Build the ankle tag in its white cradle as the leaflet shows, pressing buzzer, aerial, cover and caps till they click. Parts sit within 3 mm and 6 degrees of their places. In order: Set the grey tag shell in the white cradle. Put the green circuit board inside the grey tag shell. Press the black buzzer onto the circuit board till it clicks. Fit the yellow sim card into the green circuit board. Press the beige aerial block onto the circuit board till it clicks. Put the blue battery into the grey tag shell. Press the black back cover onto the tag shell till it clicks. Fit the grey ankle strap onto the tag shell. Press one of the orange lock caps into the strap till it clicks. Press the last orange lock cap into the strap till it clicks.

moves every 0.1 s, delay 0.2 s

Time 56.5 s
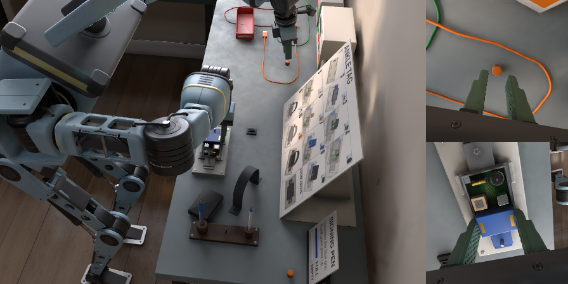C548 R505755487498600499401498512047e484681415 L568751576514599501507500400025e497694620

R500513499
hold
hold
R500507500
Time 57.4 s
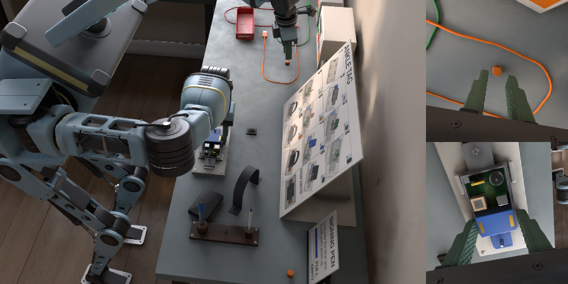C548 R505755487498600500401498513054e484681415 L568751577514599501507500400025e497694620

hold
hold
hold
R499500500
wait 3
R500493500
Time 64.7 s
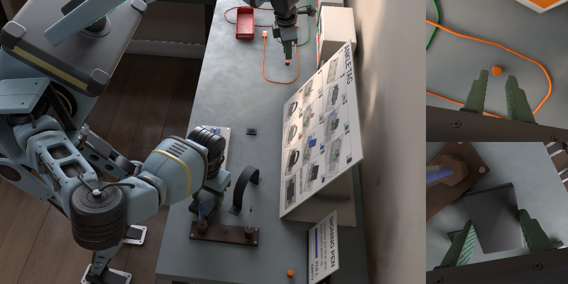C548 R502755435500600500414500550056e454683375 L568751576514599501507500400025e496694620

R504477545500486500500e527485527
R503484551500483500500e531485534
R502491554500482500500e532490538
R502500552500484500500e530498537
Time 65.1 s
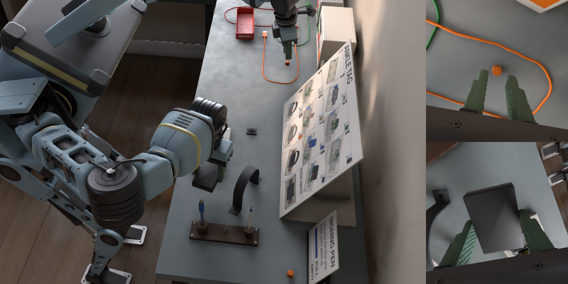C548 R503745451500600500406500535056e462678383 L568751576514599501507500400025e497694620

R502508547500486500500e527504536
R502513535501491500500e520507529
R501514520
R500510509
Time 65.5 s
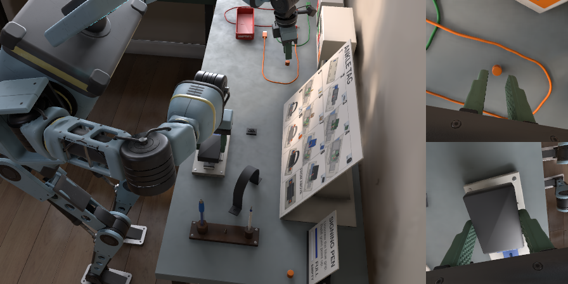C548 R504746472500600500401500513056e475676400 L568751577514599501507500400025e497694620

R500503502500500500500
hold
R500500500
hold
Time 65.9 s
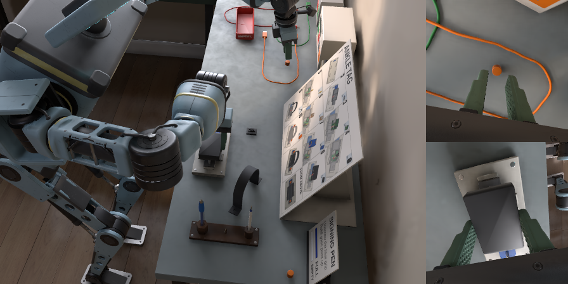C548 R504750476500600500401500512056e479678404 L568751576514599501507500400025e497694620

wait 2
R501500507
R502501513
R502503513
R501506509
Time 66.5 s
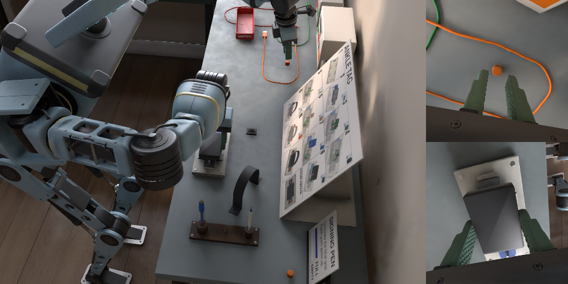C548 R504750477500600500401500512056e479678405 L568751576514599501507500400025e497694620

R500508505
R500509501
R500509500
R500509500
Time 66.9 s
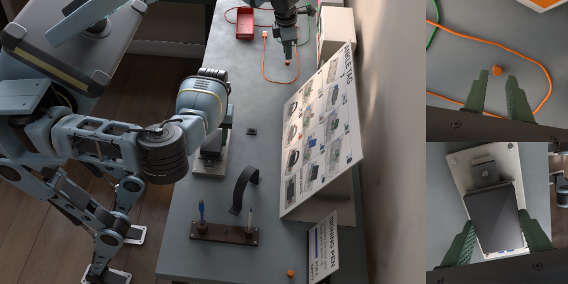C548 R505752481500600500401500512056e481679409 L568751577514599501507500400025e497694620

R500509500
R500510499
hold
R500510499
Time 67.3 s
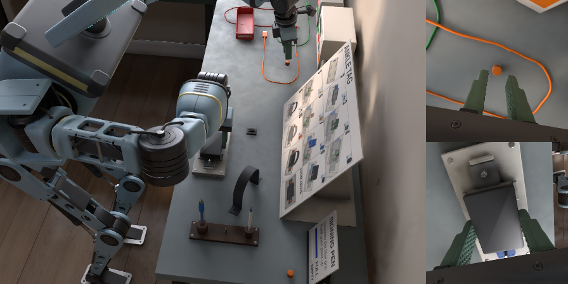C548 R505755481500600500401500512056e482681409 L568751576514599501507500400025e497694620

hold
hold
R500505499
R500501499500500500510e499496500
R500500499
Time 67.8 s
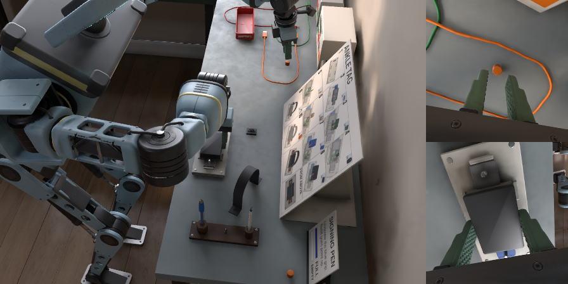C548 R505755481500600500401500512056e482681409 L568751577514599501507500400025e497694620

hold
hold
hold
hold
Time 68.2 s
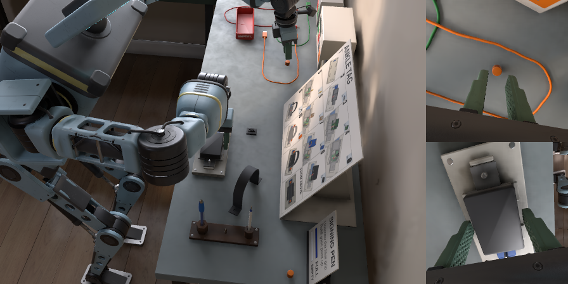C548 R504755481500600500401500512066e482680409 L568751577514599501507500400025e497694620

R500492500
R501484499500499500500
R505478492500494500500
R510476482500487500500
R516474471500475500500e489502478
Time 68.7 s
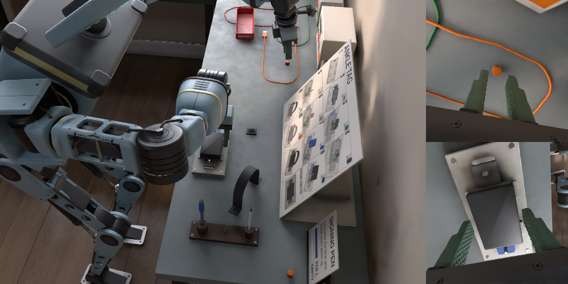C548 R505751481500600500401500511066e481679409 L568751577514599501507500400025e497694620

R521475464500465500540e488509475
R523479461500460500540e488510477
R523482461500458500540e489504482
R524484459500458500528
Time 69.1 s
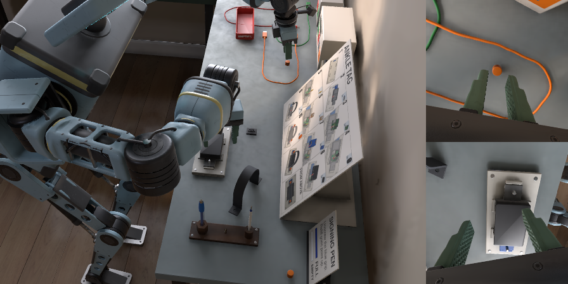C548 R511740470500600501403500476067e476679400 L568751576514599501507500400025e496694620

R525487457500460500500
R523496460500467500500
R518503471500481499500
R511507482499492499500
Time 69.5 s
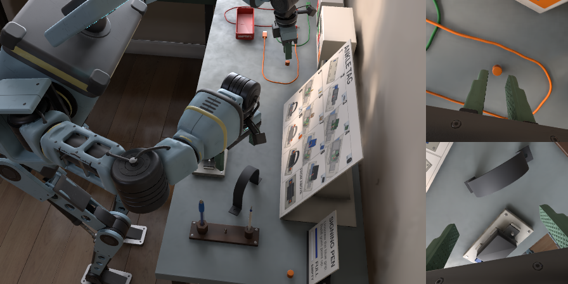C548 R522733451499600501434500425110e471681392 L568751577514599501507500400025e496694620

R504505493
hold
R500500500500500500500
hold
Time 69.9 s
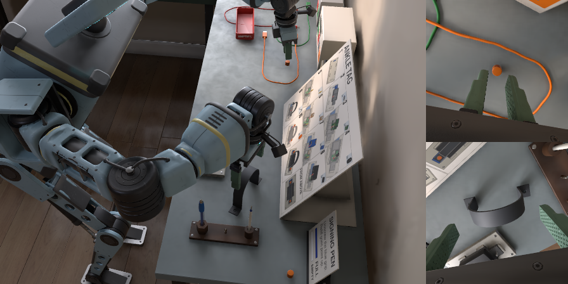C548 R527735443500600500449500414110e470683390 L568751577514599501507500400025e496694620

hold
hold
R500513501
R500526502e501508500
R500535501499499500500
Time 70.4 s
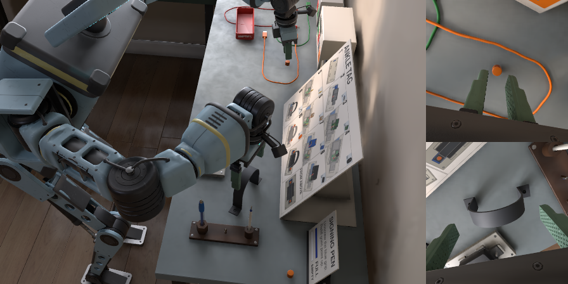C548 R527735443500600500449500414110e470683390 L568751577514599501507500400025e497694620

R501535500
R500530500500500500500
R500519500
R500509500
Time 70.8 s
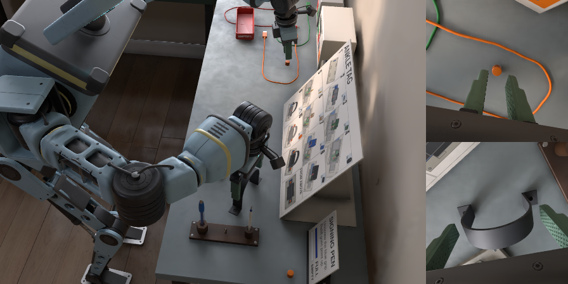C548 R527749443500600499450499413110e471689390 L568751577514599501507500400025e496693620

R500503500
hold
R500500500500500500480
hold
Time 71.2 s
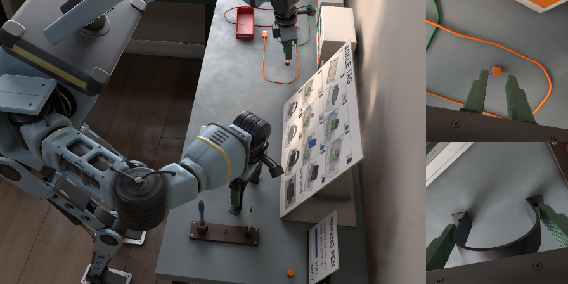C548 R527754443500600500450500414110e471691390 L568751576514599501507500400025e496693620

hold
hold
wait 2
R500493500
R499485501
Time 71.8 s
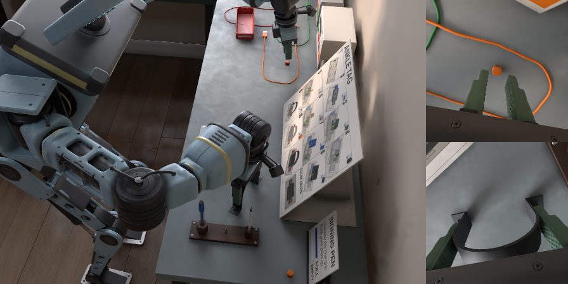C548 R527754443500600500450500414094e471691390 L568751577514599501507500400025e496693620

R494479509500498500500
R489478519500495500500
R482479531500490500500
R476482540500486501500
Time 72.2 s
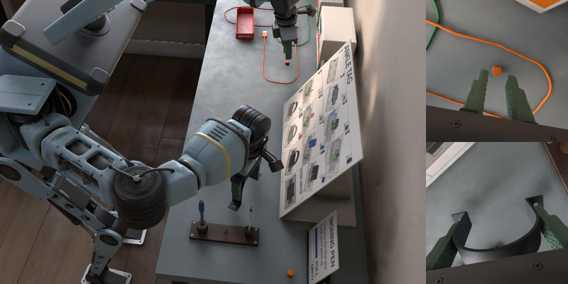C548 R526748445500600500450500413094e471689390 L568751576514599501507500400025e496693620

R473485545500483501500e512490518
R472490547500483501500e513489521
R472496547500484501500
R475501543500486501500
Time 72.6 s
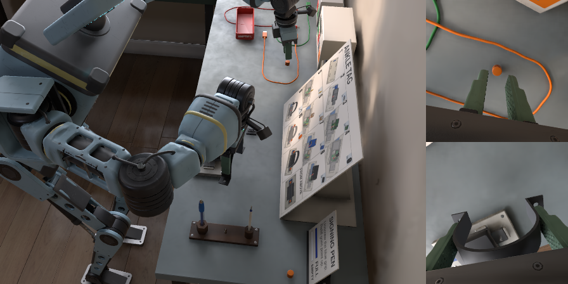C548 R517740461500600500468500405094e475685396 L568751577514599501507500400025e496693620

R482507531501492501500
R489510519501497500500
R495507509
hold
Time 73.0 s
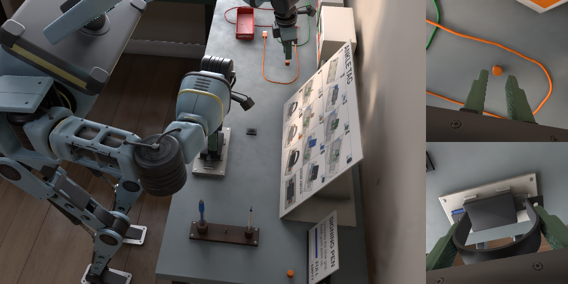C548 R506740479499600500487499401094e480684406 L568751577514599501507500400025e496693619

hold
hold
hold
R500504500 Le500504501
R500508500 L500501500
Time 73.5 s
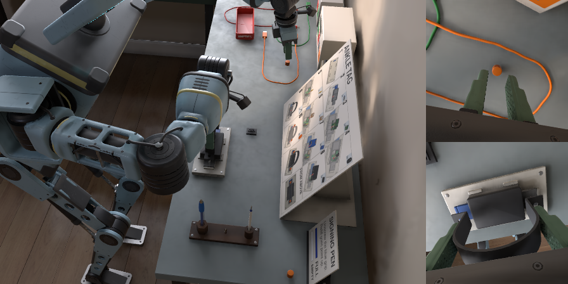C548 R505742481499600500488500401094e481685407 L568751577514599501507500400025e496693620

R499508500 L500508500
R500506501 L501512499
R500509500 L500518499
R501509500 L501517500
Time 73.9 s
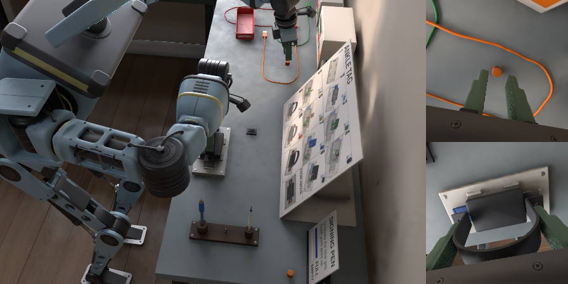C548 R505745481499600500488500401094e482687407 L568753576514599501507500400025e497694620

R500508500 L501512500
R500507500 L500507500
hold
R500502500 L500501500
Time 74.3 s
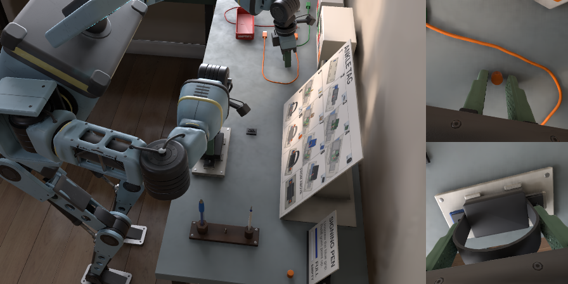C548 R505748481499600500488500401094e482690407 L568759576514599501507500400025e497697619

L500500500500500500475
hold
L500500500
hold
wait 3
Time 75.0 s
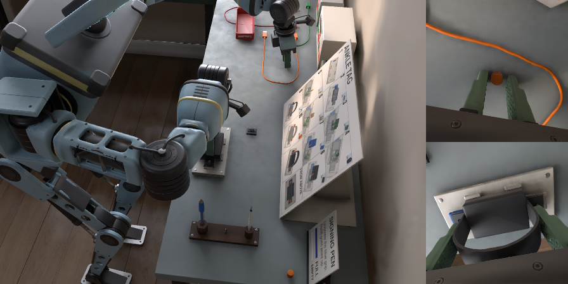C548 R505749481499600500488500401094e482690407 L568760576514599501507500400025e497698619

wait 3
R500501500
R500500500500500500514
hold
hold
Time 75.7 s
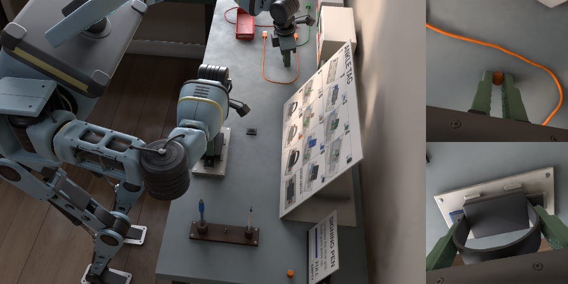C548 R505749481499600500488500401094e482690407 L568760576514599501507500400014e497698619

hold
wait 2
R500492500 L500493500
R500483499 L499486498
R503473498500502500500 L492482489500502500500
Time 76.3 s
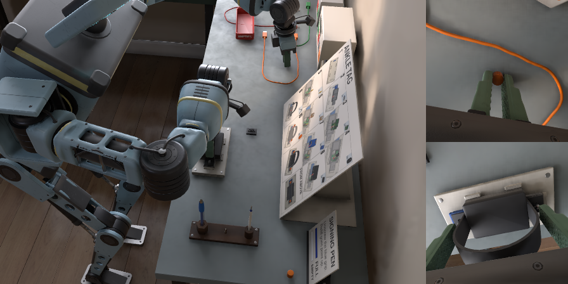C548 R505749481499600500488500401108e482690407 L568760576514599501507500400014e497698619

R507465495500507500500e497479499 L483484478500505500500
R512457485500520501500e493475493 L476485466500514500500e499494501
R518454475501533501460e489475487 L470487457500523500500e502494498
R522463463501542502460e485482481 L466491452500530501500e503495496
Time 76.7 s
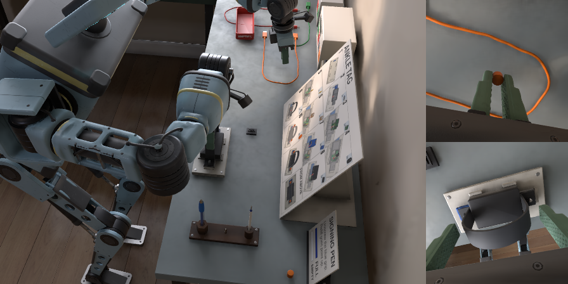C548 R506738480499600500483500401108e481684407 L565753571514599501503500400014e496695620

R524473455501548502460e483487477 L465491451500533501500
R524487452502550502460e484495477 L465493452500536501500
R524496452502550501460e483500476 L466494452500538500500
R522504453502550501461e485503479 L465496452500538501500
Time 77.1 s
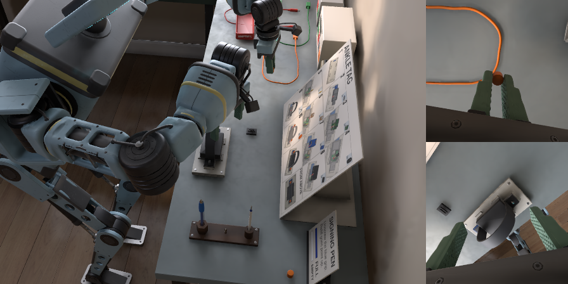C548 R516722465497600502430500429079e475676399 L550748552513599495462500408014e498693618

R522507454502551500500e485505480 L465496451500539501500
R521511454502551500500e486506482 L465497452500539500500
R521514454502551500500e486504484 L464498452499537500500
R520516454501551499500 L464499452499534501500
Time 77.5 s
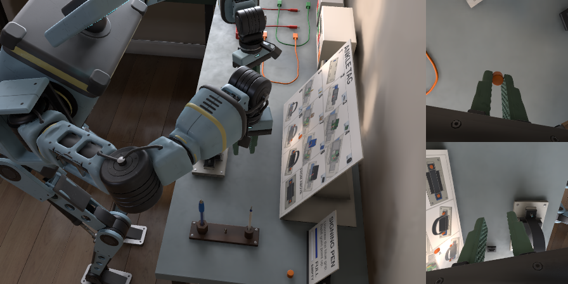C548 R526722444500600507400500497025e468677389 L535746531508599489417500444014e503692610

R520517455501550499500 L465501453500532501500
R521520453502550499500 L466503454500527500500
R521523451501551498500e493509492 L468506457500521500500
R521526449500549498500e496509495 L476508467500511500500
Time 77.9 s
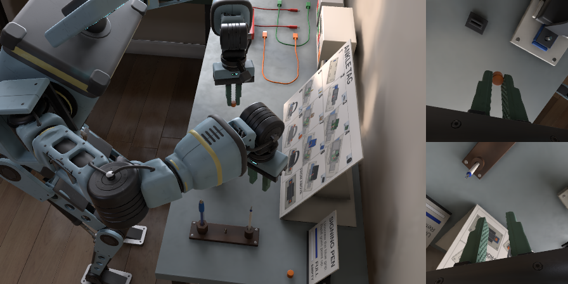C548 R534729424506600507426500568025e463680383 L519745510501599487400500494014e510692595

R521527450500546498500e501510500 L484508478
R520529451500538498500 L492506489
R519529454499529498500
R514526465500516499500
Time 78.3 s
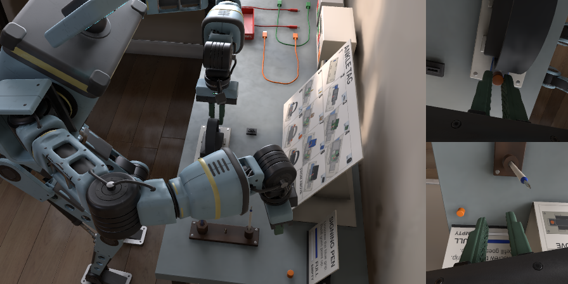C548 R544740402512599501491500600025e462684381 L507748495498599487401500514014e514694580

R510519478
R505510489
R502503498
hold
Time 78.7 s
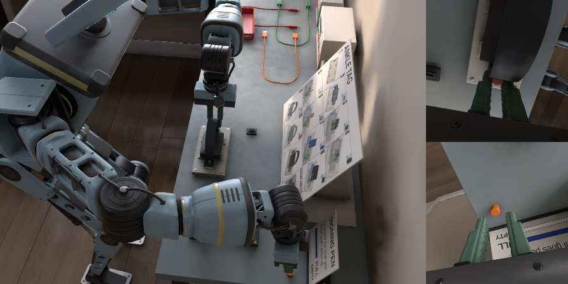C548 R550751386513599498519499598025e465690384 L507749495498599487401500513014e514694579

R500500501499500500500
hold
hold
L500504500
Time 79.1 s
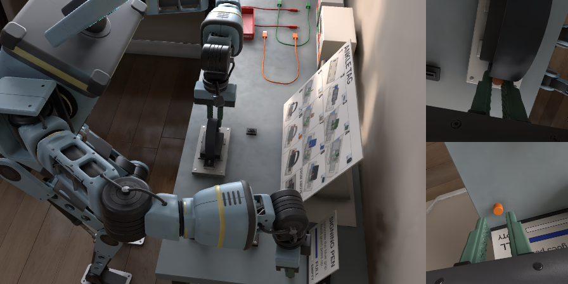C548 R550751385514599497519500598025e465691384 L507749495498599487401500513014e514694579

R500501500 L500508500
R501508501 L500509500
R501515502 L500508500
R500518502 L500508500
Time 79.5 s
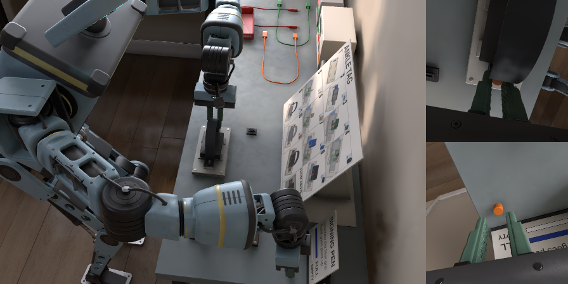C548 R550752385514599497519500598025e465691384 L507751495498599487401500513014e514695579

R500517500 L500508500
R500512500 L500508500
R500507500 L500511500
hold
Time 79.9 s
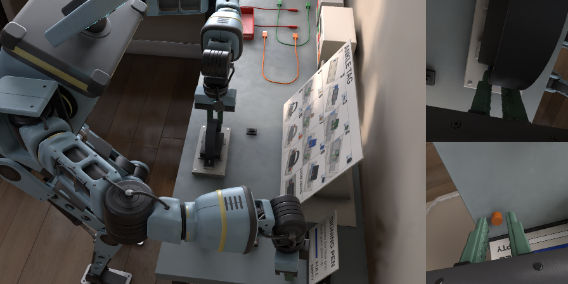C548 R550758386514599497519500598025e466694384 L507754495498599487401500513014e514697579

R501502499
R501501499500500500475
hold
hold
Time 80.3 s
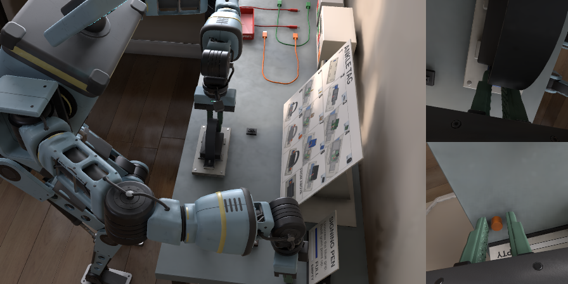C548 R550760386514599497519500598025e466695385 L507754495498599486401500513014e514697580

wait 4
R501501499
hold
R502502499
hold
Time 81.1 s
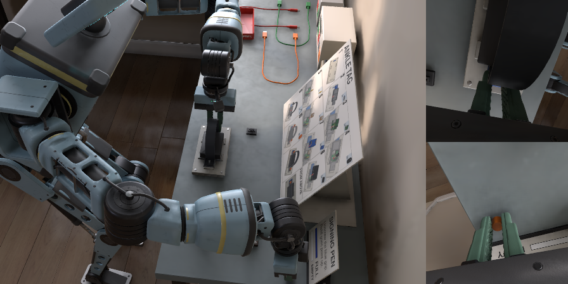C548 R550760386514599497519500598014e466695384 L507754495498599486401500513014e514697580

R501501500
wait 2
L500505500
L500501500501500501510
L500500500501500501507
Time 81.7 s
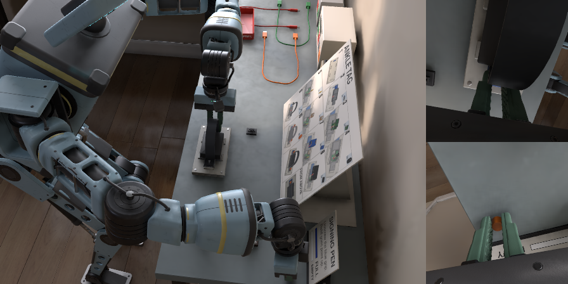C548 R550760386514599497519500598014e466695385 L507754495498599486401500513014e514697580

L500499500500500500500
hold
hold
hold
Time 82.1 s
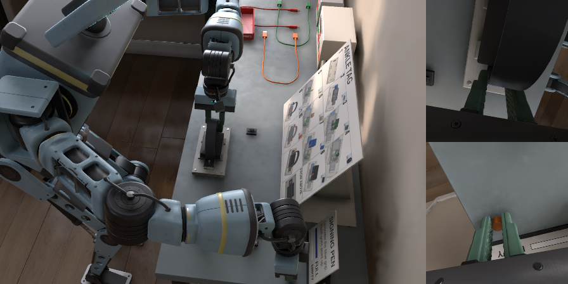C548 R550760386514599497519500598014e466695384 L507754495498599487401499513024e514697579

hold
hold
R500494500e500494500 L500493500e500492500
R500485500e498490499 L500485501
R499472502500498500500e497486498 L501478506501500500500
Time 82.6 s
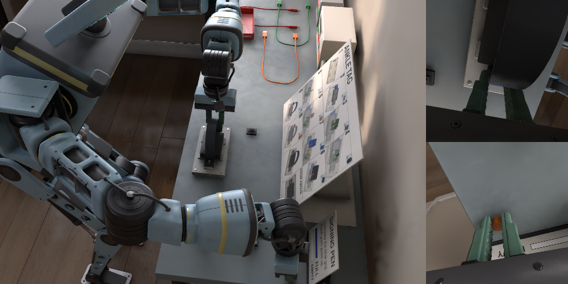C548 R550760386514599497519500598014e466695385 L507753495498599487401499513021e514697580

R497464504500496500500e496482497 L501474513503500500500
R494453511500489500500 L503470525505500499500
R489450520500482501500 L504470536507500499529
R483452530501477500500 L504476541507500499500
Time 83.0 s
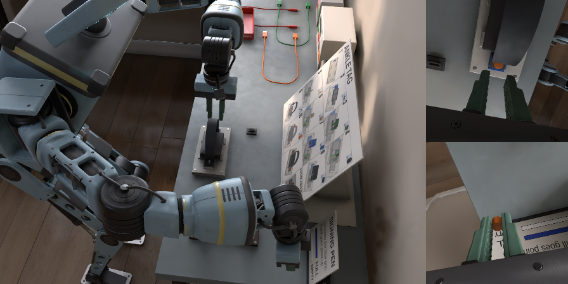C548 R550747387514599497514501599014e465689384 L507743499498599490401499514021e514691581

R478460537501474500500 L504485539506500499500
R474471544500472500500e489486493 L503497528504500499500
R472480549500470501500e490488495 L502507516503500500500
R470489551500469501500e493495496 L501508507
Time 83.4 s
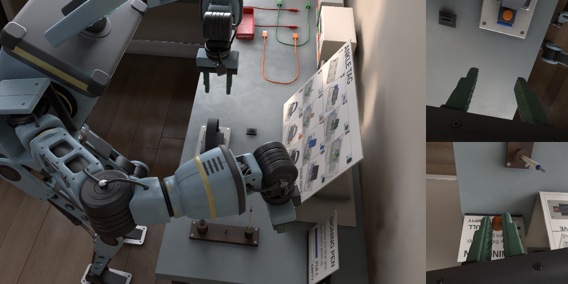C548 R542727401514599503478500598014e460681380 L509734515500600498401501513050e511685593

R469496553500468500500e497498498
R468504554500467501500 L500500500
R469508554501468501500
R469515552501469501500e507503505
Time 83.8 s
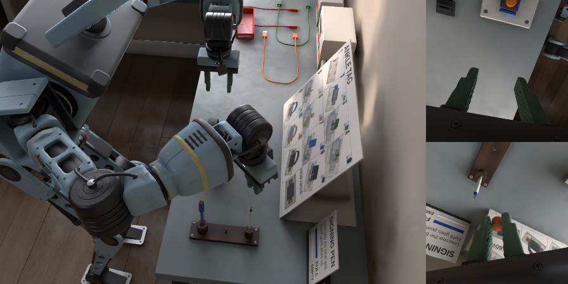C548 R528723423512599508436501576014e456678378 L510736518500600500401500514050e510686596

R470519551501470500500
R471524549500473500500
R472528546500475500500
R475533542500480501500
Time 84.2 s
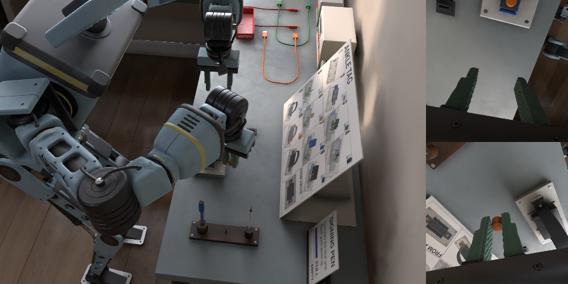C548 R515730446506599513408501540014e459679380 L510736518500600500401500513050e510686596

R479537536501485501500e517514515
R485534524501491500500
R492526513
R496514506500500500500
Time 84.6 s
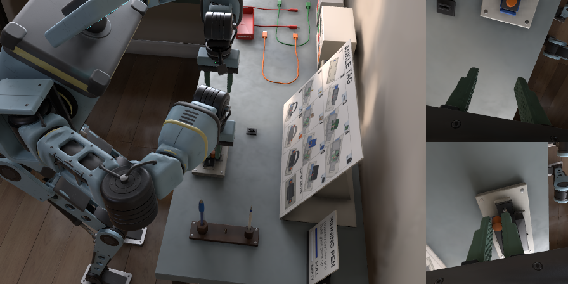C548 R504744463501599514401500512014e467685386 L510736518500600500401500513050e510686596

R499504502
hold
hold
hold
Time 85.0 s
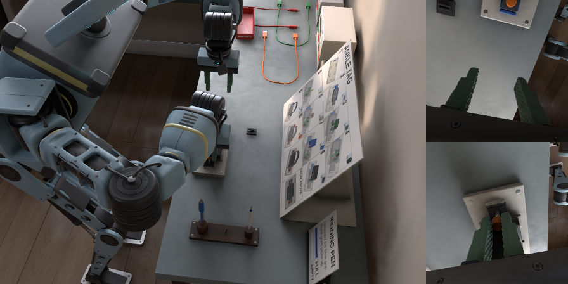C548 R503750466502599514401500511014e469688388 L510736518500600500401500513050e510686596

hold
hold
R500499500
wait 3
R500504500
R499508500
R499509500
